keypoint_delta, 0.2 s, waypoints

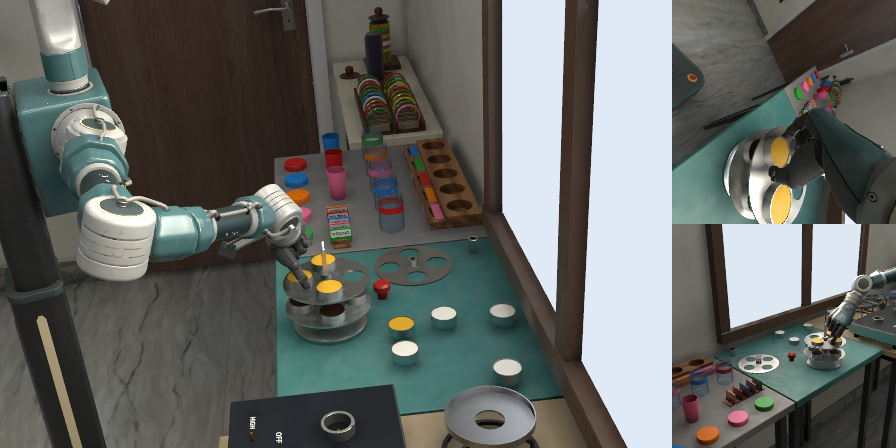R -141 826 1420, 33 94 11, -33 0 94, 30, tips 15 16 124, 15 75 125, 7 45 63, -10 42 56, -22 42 51. Base. Camera 1745, -4 46 89, 100 9 0

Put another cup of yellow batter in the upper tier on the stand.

R500500500502499496499499504t500497500i500503500m500499501r500500501l500500500
